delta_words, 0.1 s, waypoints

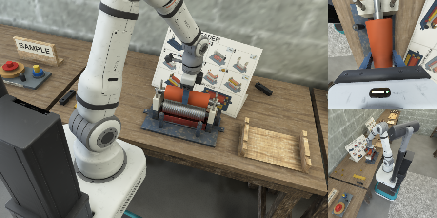R 126 660 807, -1 100 0, 28 0 96, 55. Base. Camera 794, 4 67 74, 100 -6 0

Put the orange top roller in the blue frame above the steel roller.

R left 1 down 4 tipright 1 close 11 B501500500
